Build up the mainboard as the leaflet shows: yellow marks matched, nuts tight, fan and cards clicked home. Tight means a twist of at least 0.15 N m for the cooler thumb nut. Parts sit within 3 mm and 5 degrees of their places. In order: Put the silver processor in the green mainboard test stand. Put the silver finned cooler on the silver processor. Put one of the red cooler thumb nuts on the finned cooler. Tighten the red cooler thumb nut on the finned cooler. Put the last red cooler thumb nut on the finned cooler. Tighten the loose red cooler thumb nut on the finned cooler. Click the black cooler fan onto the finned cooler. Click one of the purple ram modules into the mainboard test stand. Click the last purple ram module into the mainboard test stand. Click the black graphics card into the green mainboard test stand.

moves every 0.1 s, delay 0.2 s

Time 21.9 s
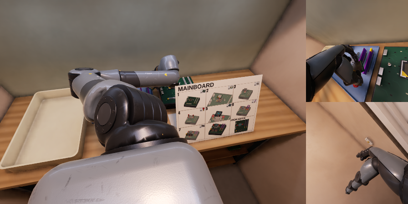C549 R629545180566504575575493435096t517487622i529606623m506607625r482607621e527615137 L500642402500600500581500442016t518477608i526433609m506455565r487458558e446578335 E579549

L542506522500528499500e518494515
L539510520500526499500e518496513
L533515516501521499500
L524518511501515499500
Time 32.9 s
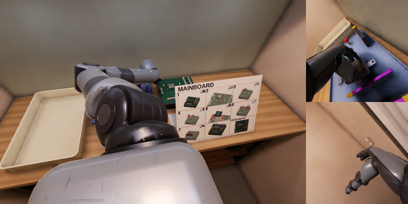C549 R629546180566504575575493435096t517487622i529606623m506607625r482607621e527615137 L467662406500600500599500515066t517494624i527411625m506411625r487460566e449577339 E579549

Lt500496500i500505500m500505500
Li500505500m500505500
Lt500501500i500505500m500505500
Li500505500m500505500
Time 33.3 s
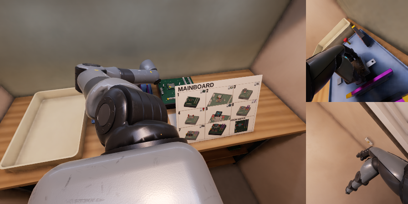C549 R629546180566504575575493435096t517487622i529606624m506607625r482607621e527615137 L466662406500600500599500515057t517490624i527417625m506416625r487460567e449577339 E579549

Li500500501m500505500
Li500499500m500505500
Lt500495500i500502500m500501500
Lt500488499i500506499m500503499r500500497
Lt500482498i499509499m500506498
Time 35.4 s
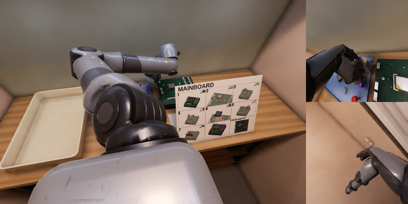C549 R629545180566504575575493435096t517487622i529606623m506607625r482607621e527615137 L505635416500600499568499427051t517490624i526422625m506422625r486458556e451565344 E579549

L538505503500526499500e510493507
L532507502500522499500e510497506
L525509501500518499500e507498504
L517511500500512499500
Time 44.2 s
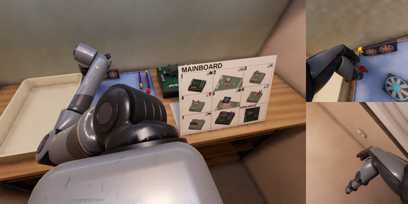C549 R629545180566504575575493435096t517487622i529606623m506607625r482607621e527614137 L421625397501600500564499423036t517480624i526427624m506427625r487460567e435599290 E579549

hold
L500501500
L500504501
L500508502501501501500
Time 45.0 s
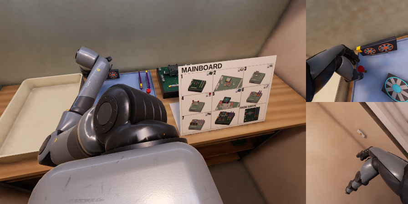C549 R629545180566504575575493435096t517487622i529606623m506607625r482607621e527615137 L421629398500600500563500422036t517480624i526427624m506427625r487460567e436600289 E579549

L500507500
L500504500t500495500i500503500m500505500
Lt500494500i500504500
Lt500494500i500504500m500505500
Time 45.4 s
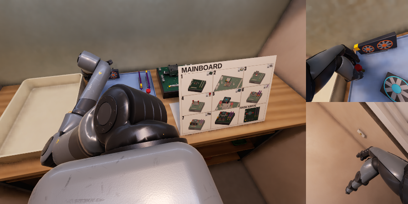C549 R629545180566504575575493435096t517487622i529606623m506607625r482607621e527615137 L421633398500600500563500422032t517478624i526428624m506429625r487460567e437601289 E579549

Lt500495500i500504500m500505500
Lt500495500i500504500m500505500
Lt500499499i500504500m500501499
Lt500500499i500504500m500500499
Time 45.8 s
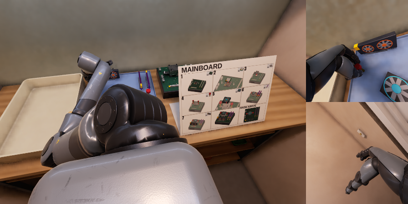C549 R629545180566504575575493435096t517487622i529606623m506607625r482607621e527615137 L421633398500600500563500422019t517471624i525434624m506435625r487460567e437601289 E579549

Lt500497499i500499500m500502499
Lt501490498i500501499m500505499r500500498
Lt501486497i500503499m500506499r500500497
L501497500t501488497i500505499m500506498r500500497
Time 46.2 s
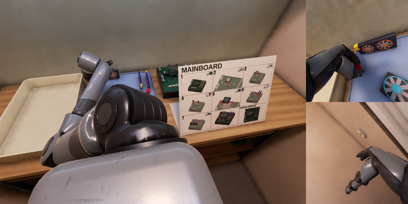C549 R629545180566504575575493435096t517487622i529606623m506607625r482607621e527615137 L421633398500600500563500422019t517471624i525435625m506436625r487460567e437601289 E579549

L501490500m500507498r500500497
L504482502m500507497r500500497
L510475505500499500500r500500497
L519471508t501489497i500505498m500507497r500500497
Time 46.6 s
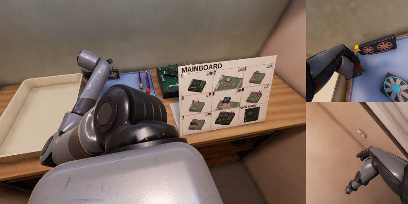C549 R629545180566504575575493435096t517487622i529606623m506607625r482607621e527615137 L421630398500600501563500422017t517469624i525435625m506436625r487460563e437601289 E579549

L530469512500498500500r500500497
L540471515499497500500t501488497i500505499
L548474518499497500500t501487496i500506499m500508497r500499498e507495536
L552476518500496500500t501485496r500499498e510495538
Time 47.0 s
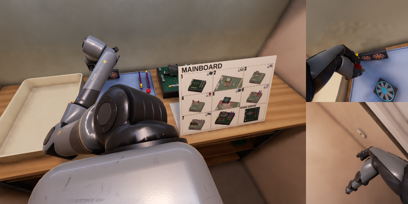C549 R629545180566504575575493435096t517487622i529606623m506607625r482607621e527615137 L432618402500600501565501424017t517469624i525436624m506436625r487460559e436599296 E579549

L555479516500496500500e515497539
L557482515500496500500r500499499e520498539
L558485514500496500500i500507498e524497538
L559488512500497500500e527496537
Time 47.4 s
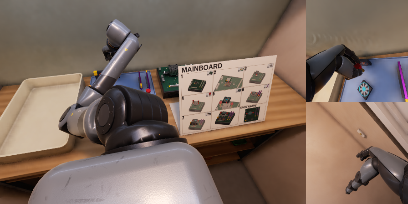C549 R629545180566504575575493435096t517487622i529606624m506607625r482607621e527614137 L455607410500600501569501428016t517469624i525436624m506436625r487459557e441597312 E579549

L560491509499497500500e529496534
L560494507499496499500e531496532
L561496506500496499500e518479532
L560499504500496499500e503459532
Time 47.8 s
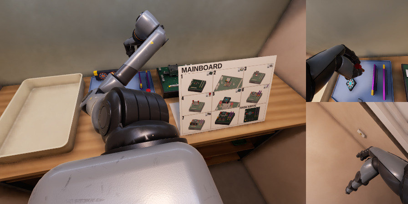C549 R629545180566504575575493435096t517487622i529606623m506607625r482607621e527615137 L481603415500600500573500432016t517469624i525436624m506436625r487458557e452596328 E579549

L553504501500496500500e505460528
L546509500500497499500e512471522
L539513499500498499500e511475517
L528516499e507478512
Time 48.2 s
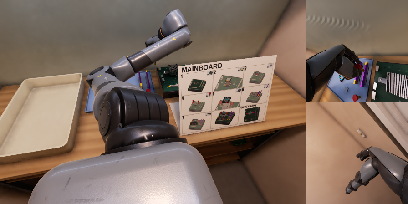C549 R629545180566504575575493435096t517487622i529606623m506607625r482607621e527615137 L506603416499600500578501437016t517469624i525436624m506436625r487458557e458583342 E579549

L515516499e502484506
L505512499e499492502
L500506500500500499500e498497500
L500502500e499498500
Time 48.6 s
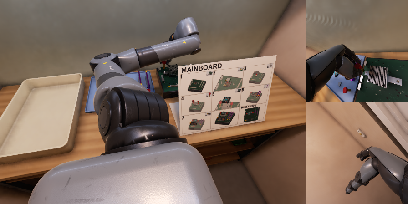C549 R629545180566504575575493435096t517487622i529606623m506607625r482607621e527615137 L516610416499600500579501438016t517469624i525436624m506436625r487458557e461574347 E579549

hold
hold
L502500499
L504501498500499500500e501495502
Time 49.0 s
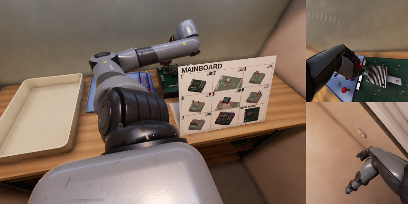C549 R629545180566504575575493435096t517487622i529606623m506607625r482607621e527615137 L516612416500600500579500438016t517469624i525436624m506436625r487458557e461573348 E579549

L503502498e500490503
L501502499e499491502
L500503500e498492501
L500503500e498492501
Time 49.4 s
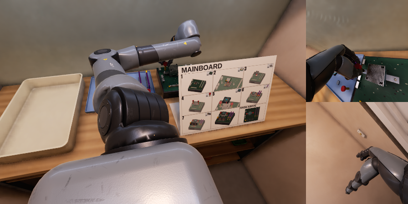C549 R629545180566504575575493435096t517487622i529606623m506607625r482607621e527615137 L517612415500600500579500439016t517469624i525436624m506436625r487458557e461570348 E579549

L500502500e500492502
L500501501e499492501
hold
L499500500
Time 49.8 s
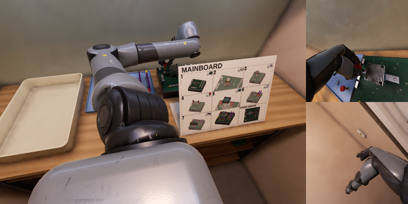C549 R629545180566504575575493435096t517487622i529606623m506607625r482607621e527615137 L517613415500600500579500439016t517469624i525436624m506436625r487458557e461567349 E579549

hold
L499500499
hold
L500500499
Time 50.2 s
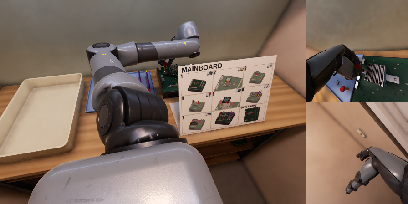C549 R629545180566504575575493435096t517487622i529606623m506607625r482607621e527615137 L517613415500600500579500439016t517469624i525436624m506436625r487458557e460566349 E579549

L501500499
hold
L501500500
L501500501
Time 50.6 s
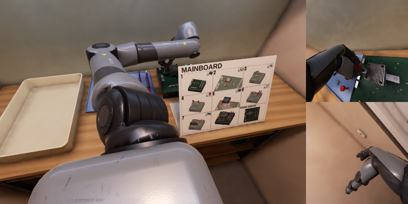C549 R629545180566504575575493435096t517487622i529606623m506607625r482607621e527615137 L517613415500600500579500439016t517469624i525436624m506436625r487458557e460566349 E579549

hold
L500500501
L499502500
L499503499
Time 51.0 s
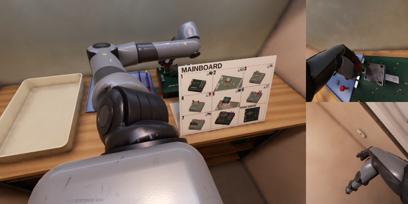C549 R629545180566504575575493435096t517487622i529606623m506607625r482607621e527615137 L517613415500600500579500439016t517469624i525436624m506436625r487458557e461566349 E579549

L499504499
R500500500 L499506500
hold
hold
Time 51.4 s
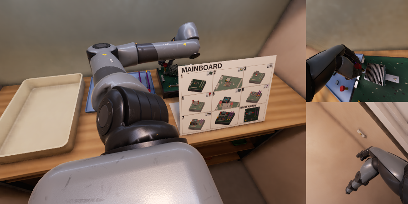C549 R629545180566504575575493435096t517487622i529606624m506607625r482607621e527615137 L517614415500600501579500439016t517469624i525436624m506436625r487458557e461566349 E579549

hold
L499500500
L499495500
L499494501499500500500
hold
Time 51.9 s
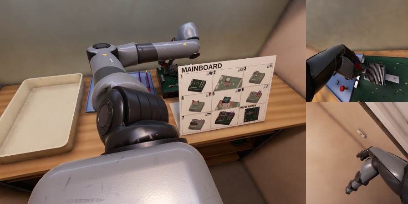C549 R629545180566504575575493435096t517487622i529606623m506607625r482607621e527615137 L517613415500600500579500439016t517469624i525436624m506436625r487458557e460566349 E579549

hold
hold
L500502500501500500500
L500503500
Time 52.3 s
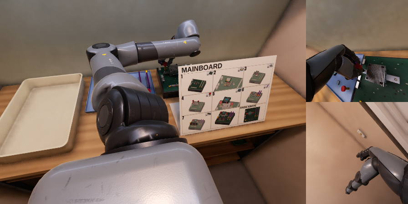C549 R629545180566504575575493435096t517487622i529606623m506607625r482607621e527615137 L517612415500600500579500439016t517469624i525436624m506436625r487458557e461566349 E579549

L500502500
hold
L500500501
L499500501
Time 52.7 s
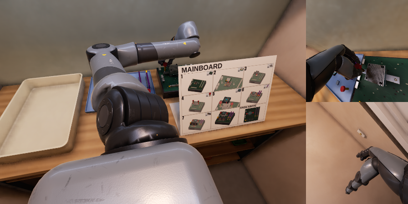C549 R629545180566504575575493435096t517487622i529606623m506607625r482607621e527615137 L517613415500600500579500439016t517469624i525436624m506436625r487458557e460566349 E579549

L499500500
L499500498
hold
L500500498
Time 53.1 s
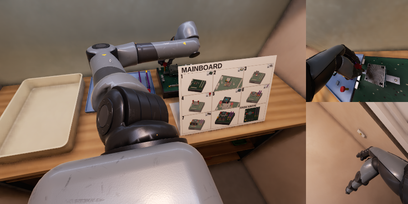C549 R629545180566504575575493435096t517487622i529606624m506607625r482607621e527615137 L517613415500600500579500439016t517469624i525436624m506436625r487458557e460566349 E579549

L501500499
L502501500
hold
L501500501
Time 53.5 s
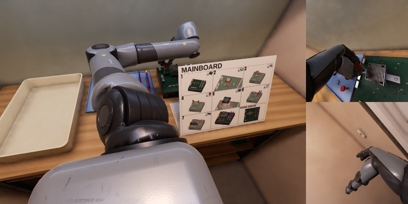C549 R629545180566504575575493435096t517487622i529606623m506607625r482607621e527615137 L517613415500600500579500439016t517469624i525436624m506436625r487458557e460566349 E579549

hold
L499500501
L499502501
L499503500
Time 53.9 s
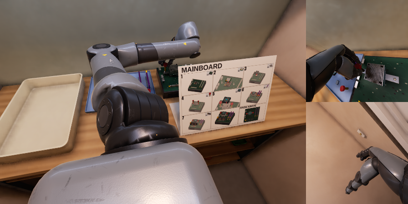C549 R629545180566504575575493435096t517487622i529606624m506607625r482607621e527615137 L517613415500600500579500439016t517469624i525436624m506436625r487458557e461566349 E579549

L499504499
L499505499
hold
L500505500
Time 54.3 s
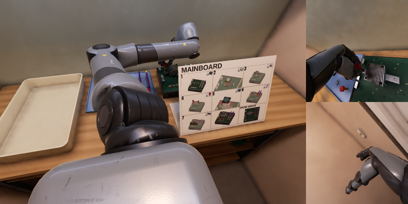C549 R629545180566504575575493435096t517487622i529606623m506607625r482607621e527615137 L517614416500600501579501439016t517469624i525436624m506436625r487458557e460567349 E579549

hold
hold
L499499500
L499495500498500499500
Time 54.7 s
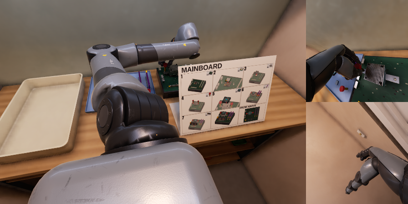C549 R629545180566504575575493435096t517487622i529606623m506607625r482607621e527615137 L517614416500600501579501439016t517469624i525436624m506436624r487458557e461567349 E579549

L500495501
hold
hold
hold
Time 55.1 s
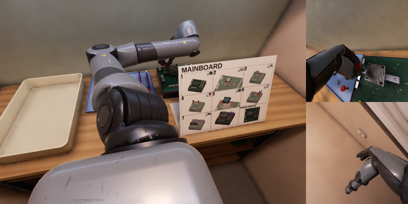C549 R629545180566504575575493435096t517487622i529606623m506607625r482607621e527615137 L517613415501600499579499439016t517469624i525436624m506436625r487458557e460567349 E579549

L500500500
L499501500501501501500
L500501500e499497500
L501501501e501496501
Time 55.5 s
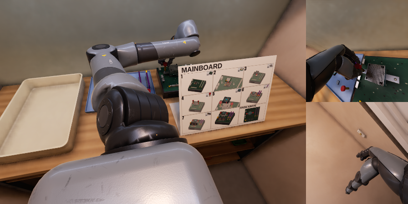C549 R629545180566504575575493435096t517487622i529606623m506607625r482607621e527615137 L517613415500600500579500438016t517469624i525436624m506436625r487458557e460567349 E579549

L500500501
L498500501
L498500499
L498500498
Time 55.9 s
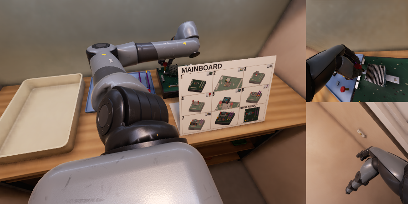C549 R629546180566504575575493435096t517487622i529606623m506607625r482607621e527615137 L517613416500600500579500438016t517469624i525436624m506436625r487458557e460566349 E579549

L499500498
L501500498
L502500499
L502500500
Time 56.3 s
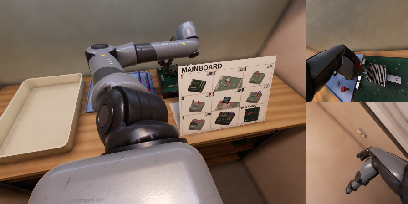C549 R629545180566504575575493435096t517487622i529606623m506607625r482607621e527615137 L516613415500600500579500438016t517469624i525436624m506436625r487458557e460566349 E579549

L502500500
L502500501
L501500502
L499501502
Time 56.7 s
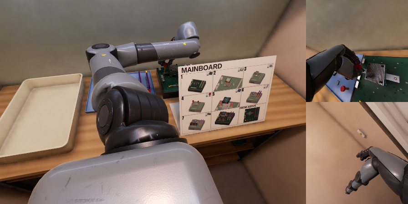C549 R629545180566504575575493435096t517487622i529606623m506607625r482607621e527615137 L517613415500600500579500438016t517469624i525436624m506436625r487458557e460566349 E579549

L498502500
L498503499
L499503499
L500504499
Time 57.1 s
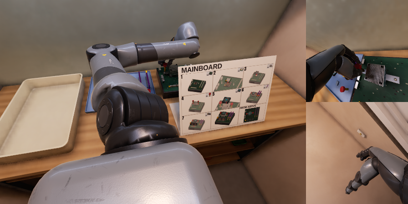C549 R629545180566504575575493435096t517487622i529606624m506607625r482607621e527615137 L517614415500600500579500438016t517469624i525436624m506436625r487458557e460566349 E579549

hold
L500504500
hold
hold
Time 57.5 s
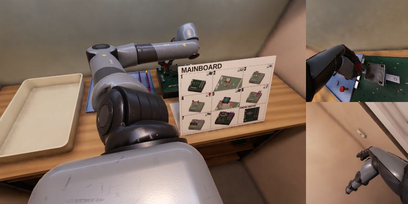C549 R629546180566504575575493435096t517487622i529606623m506607625r482607621e527615137 L517614416500600501579500438016t517469624i525436624m506436624r487458557e460567349 E579549

L499500500
L499496501499499499500
L500496501
L500498500499500500500
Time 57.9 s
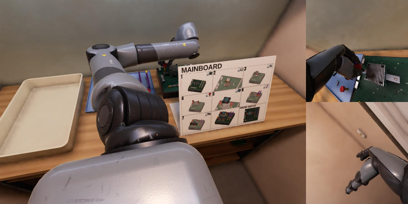C549 R629546180566504575575493435096t517487622i529606623m506607625r482607621e527615137 L517614415500600500579500438016t517469624i525436624m506436625r487458557e460567349 E579549

hold
hold
L500500500501500500500
L500501499
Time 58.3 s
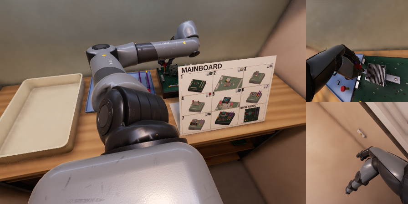C549 R629545180566504575575493435096t517487622i529606623m506607625r482607621e527615137 L517613415501600499579499439016t517469624i525436624m506436625r487458557e460567349 E579549

L500502499
L500501501
hold
hold
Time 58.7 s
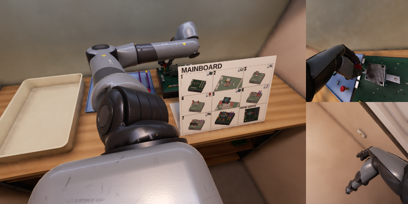C549 R629545180566504575575493435096t517487622i529606624m506607625r482607621e527615137 L517614415501600500579500439016t517469624i525436624m506436625r487458557e460567349 E579549

L499500499
hold
L499500499
L500500499
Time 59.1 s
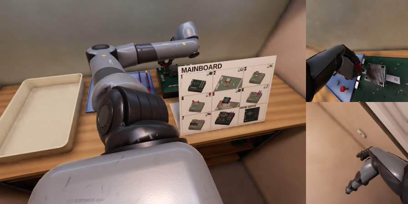C549 R629545180566504575575493435096t517487622i529606623m506607625r482607621e527615137 L516614415501600500579500439016t517469624i525436624m506436625r487458557e460567349 E579549

L501500499
hold
L501500500
hold
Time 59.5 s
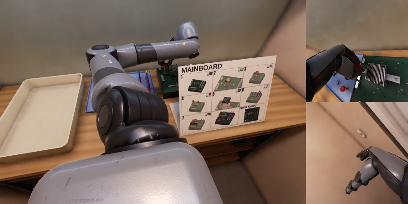C549 R629545180566504575575493435096t517487622i529606623m506607625r482607621e527615137 L517614415501600500579500439016t517469624i525436624m506436625r487458557e460567349 E579549

L500501501
hold
L500501500
L499503500
L499504500
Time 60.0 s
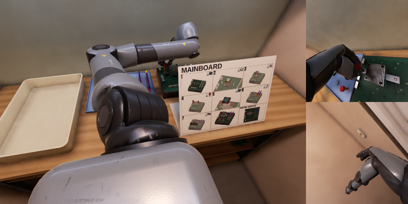C549 R629545180566504575575493435096t517487622i529606623m506607625r482607621e527615137 L517614415501600500579500439016t517469624i525436624m506436625r487458557e460567349 E579549

L499506500
hold
Lt502486496i500507498m500507498r500499499
hold
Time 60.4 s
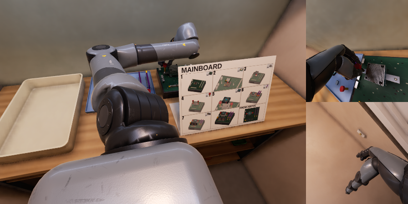C549 R629546180566504575575493435096t517487622i529606623m506607625r482607621e527615138 L517614416501600501579500439016t517469624i525436624m506436624r487458557e460567349 E579549

hold
L499503500
L499501500
hold
L500501500
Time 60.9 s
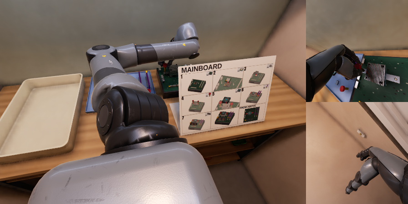C549 R629546180566504575575493435096t517487622i529606623m506607625r482607621e527615137 L517614415501600500579500439016t517469624i525436624m506436625r486457556e460567349 E579549

L500501500
hold
hold
L500500500
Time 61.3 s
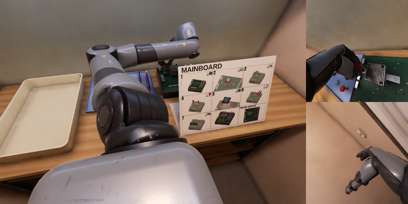C549 R629545180566504575575493435096t517487622i529606623m506607625r482607621e527615137 L517614415501600500579500439016t517469624i525436624m506436625r486457556e460567349 E579549

L500499500
Le500496501
hold
hold
hold
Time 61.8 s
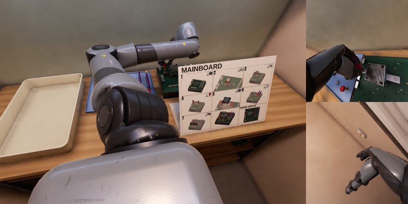C549 R629545180566504575575493435096t517487622i529606623m506607625r482607621e527615137 L517614415500600500579500439016t517469624i525436624m506436625r486457556e460566349 E579549

L500500500
L500502500
L500503500
L499503500
L499504500
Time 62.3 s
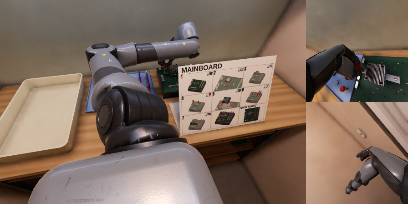C549 R629545180566504575575493435096t517487622i529606623m506607625r482607621e527615137 L517614415501600500579500439016t517469624i525436624m506436625r486457556e460566349 E579549

hold
L500504500
hold
hold
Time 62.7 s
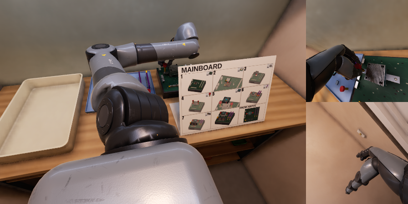C549 R629545180566504575575493435096t517487622i529606623m506607625r482607621e527615137 L517614415501600500579500439016t517469624i525436624m506436625r486457556e460566349 E579549

L499500500
L499497500
L500497500
L500498499
